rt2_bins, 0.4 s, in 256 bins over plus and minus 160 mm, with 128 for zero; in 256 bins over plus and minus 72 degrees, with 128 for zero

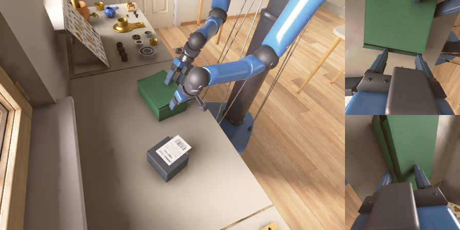R 469 -22 90, 50 1 -87, 87 1 50, 60. L 505 111 86, 1 -39 -92, -100 -2 0, 76. Base. Camera 857 597 710, -35 -54 -76, -87 50 5

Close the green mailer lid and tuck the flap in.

0 127 128 111 128 128 128 93 128 128 128 128 128 128 48 128 128 128
